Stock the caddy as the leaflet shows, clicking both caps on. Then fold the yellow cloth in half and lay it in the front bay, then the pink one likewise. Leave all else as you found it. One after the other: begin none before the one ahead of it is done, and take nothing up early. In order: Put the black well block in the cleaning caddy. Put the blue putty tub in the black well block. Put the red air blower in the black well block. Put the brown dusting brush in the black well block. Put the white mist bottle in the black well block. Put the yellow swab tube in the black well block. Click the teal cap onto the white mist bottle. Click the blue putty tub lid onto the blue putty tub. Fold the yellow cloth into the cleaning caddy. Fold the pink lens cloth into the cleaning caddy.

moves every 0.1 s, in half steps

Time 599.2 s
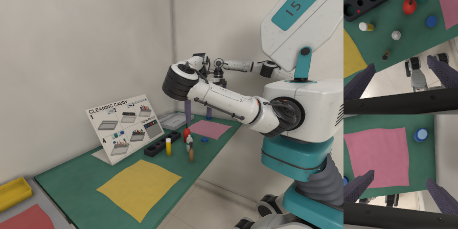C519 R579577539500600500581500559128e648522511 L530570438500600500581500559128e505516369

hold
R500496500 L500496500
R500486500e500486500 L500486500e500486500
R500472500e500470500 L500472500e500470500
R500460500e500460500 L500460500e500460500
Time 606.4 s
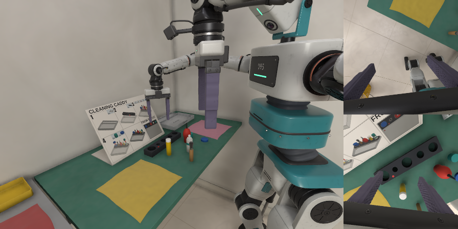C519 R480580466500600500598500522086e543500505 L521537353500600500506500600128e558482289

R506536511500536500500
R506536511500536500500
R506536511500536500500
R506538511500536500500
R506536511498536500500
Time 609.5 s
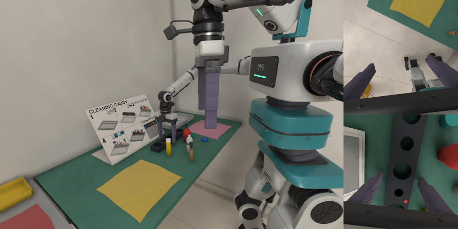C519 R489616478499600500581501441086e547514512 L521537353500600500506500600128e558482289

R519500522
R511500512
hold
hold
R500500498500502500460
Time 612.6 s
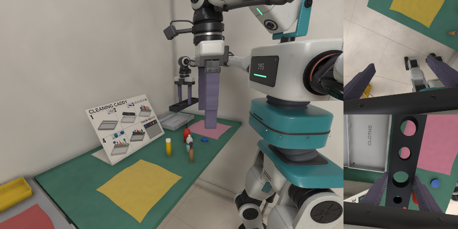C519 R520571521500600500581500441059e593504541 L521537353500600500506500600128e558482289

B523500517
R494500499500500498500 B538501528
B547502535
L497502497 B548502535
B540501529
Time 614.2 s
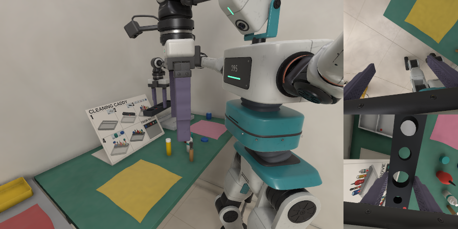C519 R479571507500600500588500452059e548504536 L503537340500600500492500600128e548482282

R579498532
R585498541500504500500
R573498545500504498500
R558498551500504498500
R547498557
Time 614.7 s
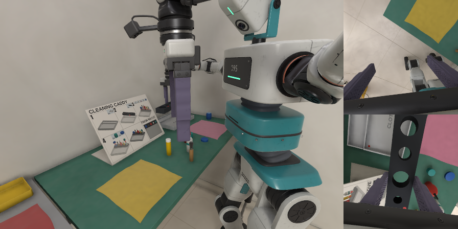C519 R498571518500600499586500449059e569516541 L503537340500600501492500600128e548482282

R534498562502504500500
R519498569502504500500
R504498575500504498500
R491500580500504500500e496504499
R474500586502504500500e482496500
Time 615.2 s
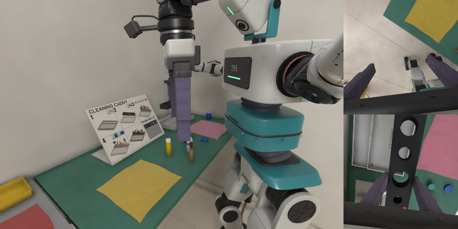C519 R503571537500600499584499446059e576520541 L503537340500600500492500600128e548482282

R463498590502504500500
R453498594502504502500
R445500596
R444500598504504501500
R445500596
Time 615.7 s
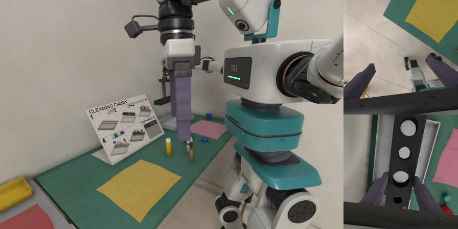C519 R490571563500600499582499443059e561511540 L503537340500600500492500600128e548482282

R453512582504504501500
R461530564
R476556540
R487576517
R495586505
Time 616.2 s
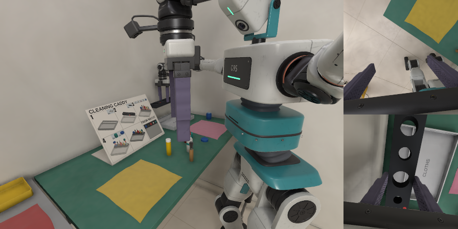C519 R482582577500600500581500442059e544509535 L503537340500600500492500600128e548482282

R498582500
R500550500
R500516500
hold
hold
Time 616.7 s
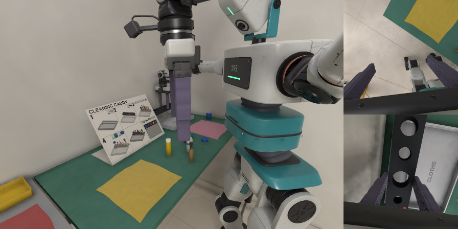C519 R482594577500600500581501442059e543513534 L503537340500600500492500600128e548482282

R498526502503502505500
R497550507508502508500e523506511
R498560509510502510500e524506509
R497554507510502510500e520506508
R499538504508500507500
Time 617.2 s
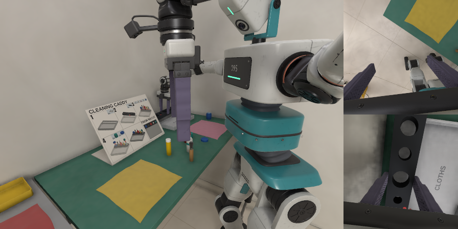C519 R482606579493599508580510441059e547515536 L503537340500600500492500600128e548482282

R500520502
R500512500500500502500
R498508500
R502504498
R501500494
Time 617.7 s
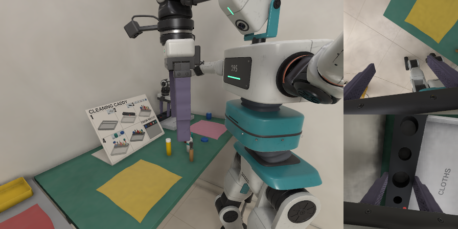C519 R482610579491599509580513441059e548516536 L503537340500600500492500600128e548482282

R500498492
R503498493
R502502498495500497500
R502506498490500494500
R502508498490500492500
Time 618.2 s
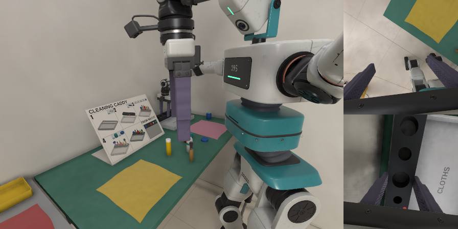C519 R482610578492600506580510441059e546516536 L503537340500600500492500600128e548482282

R500510498492500493500
R502510498495500495500
R501510496
R502512498
R502512498
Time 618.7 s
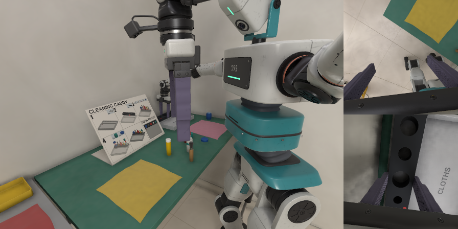C519 R481613578495600503581506441059e540519533 L503537340500600500492500600128e548482282

hold
hold
hold
R501502496498500500511
hold
hold
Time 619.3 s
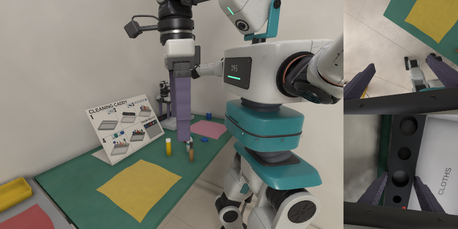C519 R481614578496600503581505441070e540520532 L503537340500600500492500600128e548482282

hold
R502500500
hold
hold
hold
R508464500
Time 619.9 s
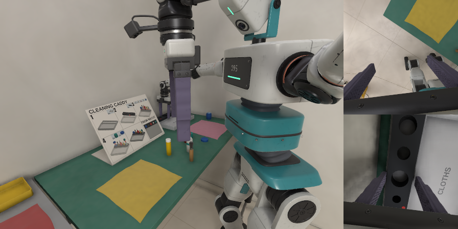C519 R482614578495600502581505441070e540520533 L503537340500600500492500600128e548482282

R518432500502502498500
R541434499502504498500
R561458497503506497500
R583480496503508495500
R595492495503508493500
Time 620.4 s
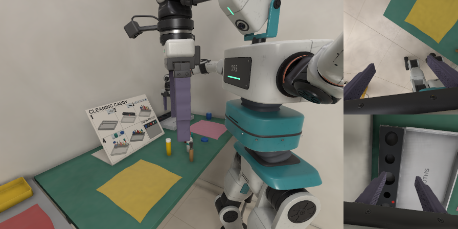C519 R495600577498600505578505438070e561514540 L503537340500600500492500600128e548482282

R601498494503508493500
R603500494503508493500e599526503
R603500494503508493500e595528495
R603498494503508493500e592526488
R603498496503510493500e586518483
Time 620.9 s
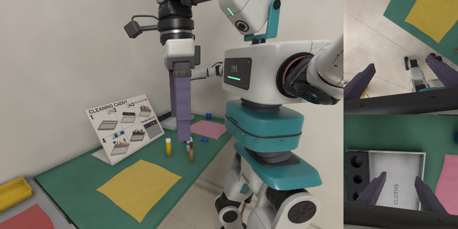C519 R523600576504600509573503432070e588521540 L503537340500600500492500600128e548482282

R603500494503510493500e583514478
R603500494502508491500e578508475
R601498494502508491500e576502471
R603500496502508491500e573500468
R603500494503508493500e570498464
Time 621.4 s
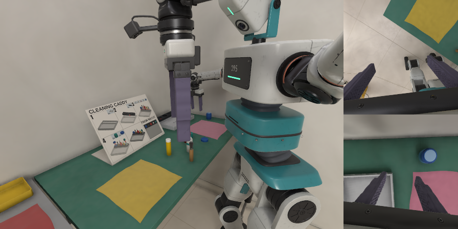C519 R551599574510599511568501426070e610523532 L503537340500600500492500600128e548482282

R601500494503510493500e569492460
R595502493503510493500e557494463
R569516495503506493500e537500473
R540530497
R516522500
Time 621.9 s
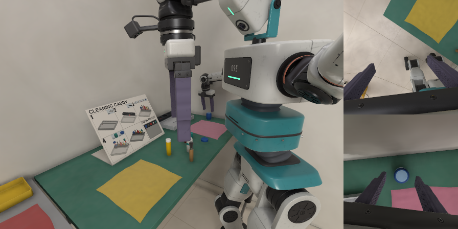C519 R572603573516598513563500422070e624523524 L503537340500600500492500600128e548482282

R504508501
hold
hold
R500520498500502500500
R500540498
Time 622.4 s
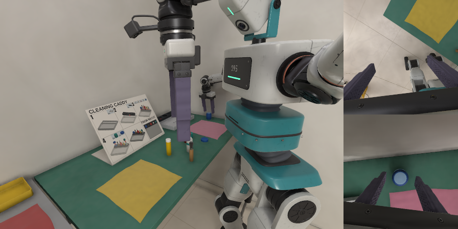C519 R573607573516598513562500422070e623523524 L503537340500600500492500600128e548482282

R500538498
R500524500e496512501
R500512500
hold
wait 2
R500500500500500500460
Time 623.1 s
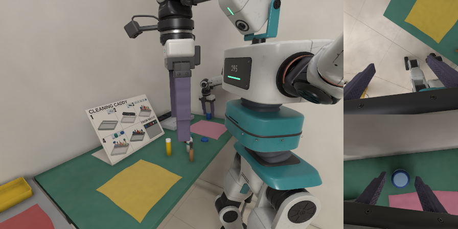C519 R573611572516598513562500422070e622525524 L503537340500600500492500600128e548482282

R500500500500500500460
R500500500500500500460
R500500500500500500460
R500500500500500500460
R500500500500500500490
R496478499500498500490
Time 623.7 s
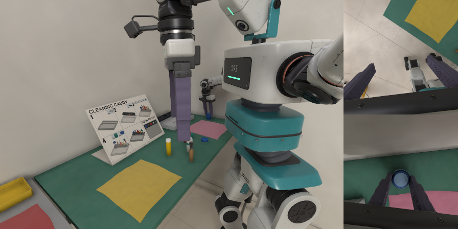C519 R573611573516598513562500422042e622525524 L503537340500600500492500600128e548482282

R489442498500496500490e504486499
R472428496500490500500
R447444491500482498500
R422468489500474498500e461492529
R405486488500466500500e448500534
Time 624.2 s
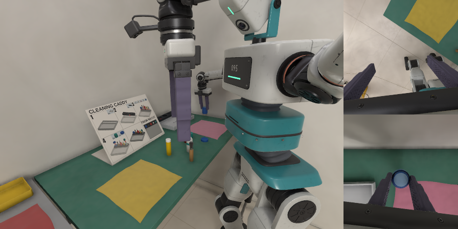C519 R561598571515598515572500431042e618521528 L503537340500600500492500600128e548482282

R395494486500462500500e440500536
R392496485500462500500e432498535
R392498485500464502500e429494532
R394498484500464502500e428492528
R392496485500462502500e422492525
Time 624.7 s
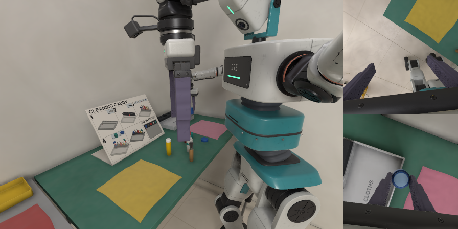C519 R532597567509598519592500460042e599520537 L503537340500600500492500600128e548482282

R392496485500462500500e421486522
R394498482500462500500e416486517
R394496482500462500500e416488510
R392496485498462502500
R394496484500462502500
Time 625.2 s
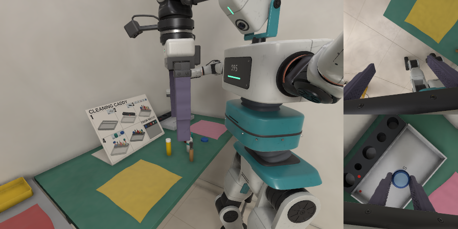C519 R503596563502598520600499496042e575516541 L503537340500600500492500600128e548482282

R394498482500464502500
R392496483500464502500
R392496485500462502500
R394496484500462502500
R411506485500468502500
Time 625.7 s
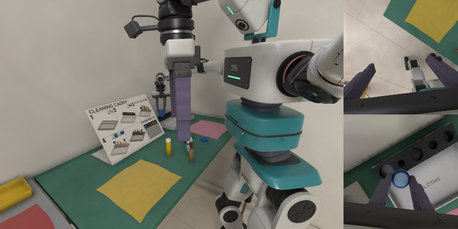C519 R474595558494598519595500531042e551513537 L503537340500600500492500600128e548482282

R441524491502480502500
R471528496502490502500
hold
R500502500
hold
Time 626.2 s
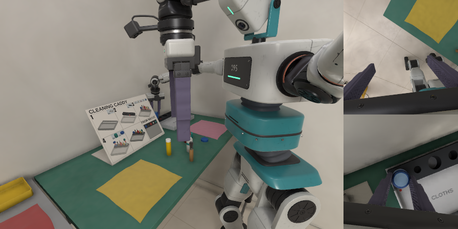C519 R465599557492598519592500540042e543514534 L503537340500600500492500600128e548482282

hold
R502504500
R504508499498500498500
R504520499
R500530500
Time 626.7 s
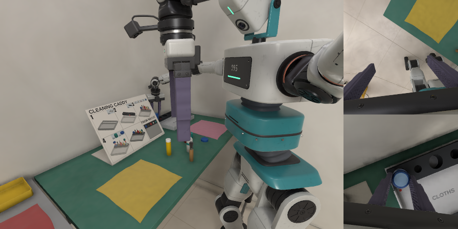C519 R466603557492598518592500540042e542514534 L503537340500600500492500600128e548482282

R500534502
R500532500
R500524500
R500516500
hold
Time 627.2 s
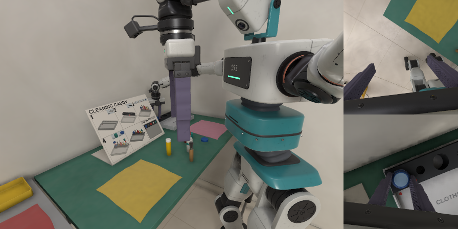C519 R466609557492598518592500540042e540517533 L503537340500600500492500600128e548482282

R500502500
hold
hold
R500500500500500500512
hold
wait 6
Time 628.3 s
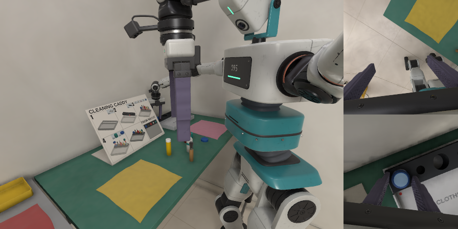C519 R466609557492598518592500540054e540517533 L503537340500600500492500600128e548482282

R500456500
R500410500
R500390500e523466511 Le502500500
R502392500500500500500
R503398495
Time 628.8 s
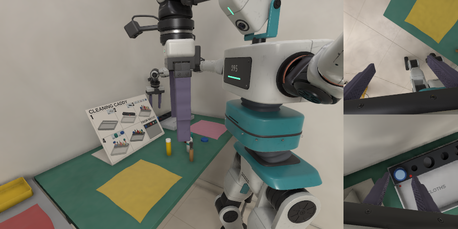C519 R466585557491598518592501540054e545511535 L503537340500600500492500600128e549482282

R510410488497502497500
R528442459490508494500
R548476430484514493519
R561494413480516492500
R564500408477518491500
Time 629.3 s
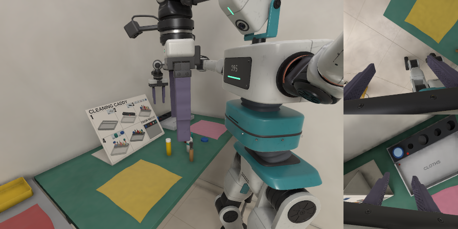C519 R477574541497600507595500531054e552510538 L503537340500600500492500600128e549482282

R563502406478518493500
R565504404476518493500
R565502404476518493500
R565500404476518493500
R563500404474518495500
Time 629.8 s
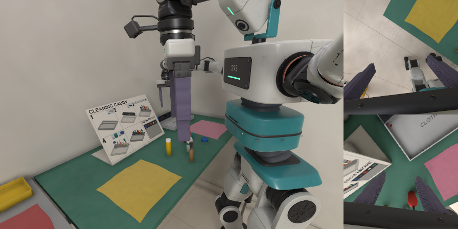C519 R494574515501599487599501514073e564513541 L503537340500600500492500600128e549482282

R563502404474518495500
R562502402474518495500e549518501
R561500403475518497500e551524499
R561498403473518498500e555526498
R561498405473518500500
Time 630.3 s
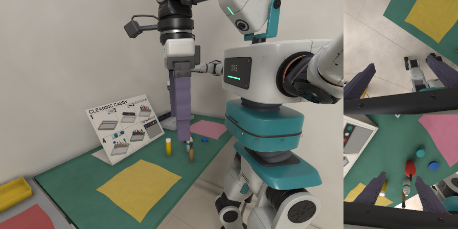C519 R510574489499594465600500498073e578519541 L503537340500600500492500600128e549482282

R554506412477516499500
R545518425480514500500
R529546453
R512566481494504499500e516506497
R503548495
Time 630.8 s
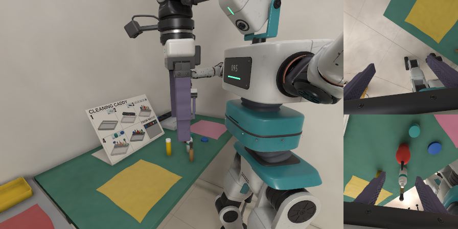C519 R518584476495589455599500489073e589522540 L503537340500600500492500600128e549482282

hold
hold
hold
R500538500
R500576500
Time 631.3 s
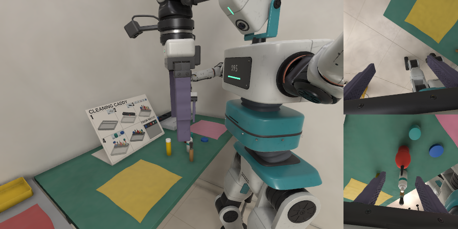C519 R518591476495589455599500489073e589521540 L503537340500600500492500600128e549482282

R502590502
R502584502
R502568502e468482505
R500550500e468480505
R500528500
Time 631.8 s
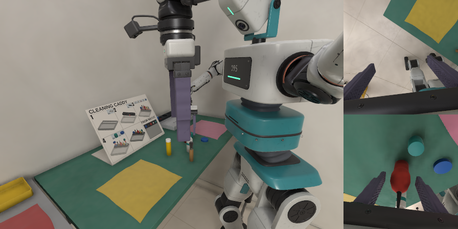C519 R519609476495589455599500489073e581517541 L503537340500600500492500600128e549482282

hold
R500500500500498500500
R500498500
R500498500500500500500
R500500500
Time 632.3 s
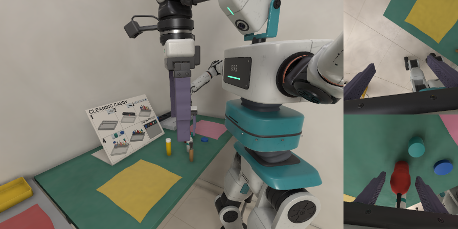C519 R519609476495589455599500490073e580517541 L503537340500600500492500600128e549482282

R500500500500500500460
R500500500500500500460
R500500500500500500460
hold
R500500500500500500460
R500500500500500500460
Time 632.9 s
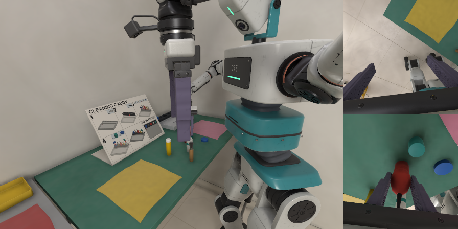C519 R519609476495589455599500490045e580517541 L503537340500600500492500600128e549482282

R500494502500502500490
R497462507500510500490
R491432516500520500490
R483434536500526500490
R474454559500528500490e551512491
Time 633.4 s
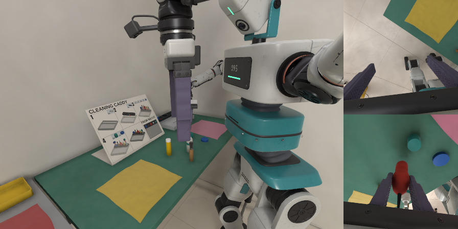C519 R517598481489589456597500477039e590517540 L503537340500600500492500600128e549482282

R466476579500530500490
R461490593500532500500
R461496601500534500500
R461498603500534500500e512504497
R461498601500532500500e502506500
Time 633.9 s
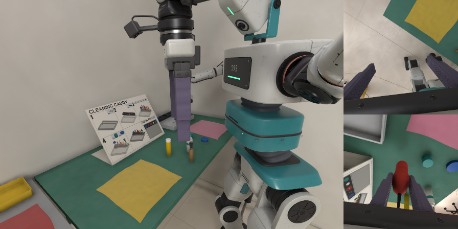C519 R507595506477589460586499449038e596519538 L503537340500600500492500600128e549482282

R459498601502532500500e492506502
R459498601502534502500
R461498603502534502500
R463498602502532500500
R461496603502532500500
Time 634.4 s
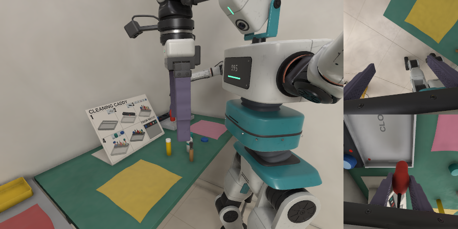C519 R496594534466589469566499425038e591519539 L503537340500600500492500600128e549482282

R461498603502534500500e470504504
R461498603500534502500
R461496603500534502500
R463498602502534500500
R463498602502532500500
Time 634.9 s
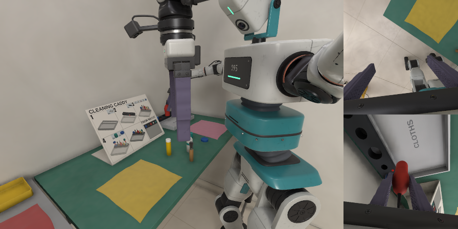C519 R486593562458589481539499408038e580517541 L503537340500600500492500600128e549482282

R464502598502532500500
R473518573502532500500
R483530545504528501500
R494522520504516501500
R499508504500506500500
